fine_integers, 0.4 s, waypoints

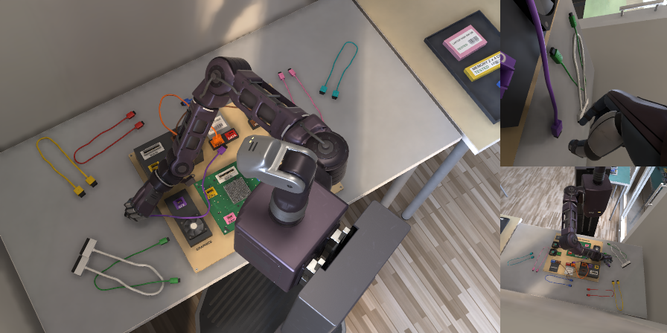R 432 108 50, 58 37 -72, -47 88 7, 14, tips 12 20 105, 13 58 106, 5 37 62, -8 34 55, -18 33 50. Base. Camera -110 361 1583, 23 -33 -92, -77 -64 3
43179,10774,5009,-5477,23384,3158,1414,1211,2043,10472,1261,5784,10558,537,3651,6210,-830,3403,5550,-1789,3265,4992,0,0,0

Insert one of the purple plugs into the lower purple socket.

42948,10700,1110,-5500,23279,3124,1370,1210,2053,10472,1216,5807,10528,531,3669,6183,-832,3404,5564,-1732,3281,4920,7,9,0
